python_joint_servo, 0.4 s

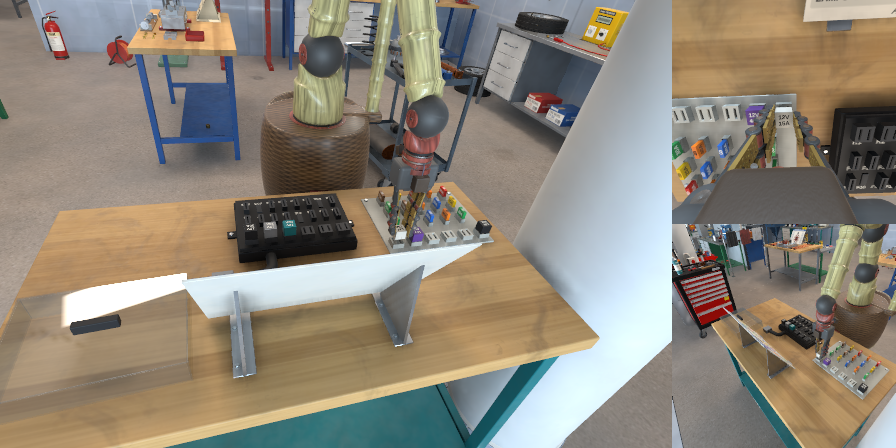R joints -20 14 32 104 0 30 12, 498 166 60, 1 0 -100, 13 -99 0, 27. Torso joints 268. Camera 1174 -133 606, -77 16 -61, 13 99 9
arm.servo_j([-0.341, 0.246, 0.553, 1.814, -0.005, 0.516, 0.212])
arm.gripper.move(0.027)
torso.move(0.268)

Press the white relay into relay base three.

arm.servo_j([-0.263, 0.138, 0.507, 1.865, -0.001, 0.620, 0.131])
arm.gripper.move(0.000)
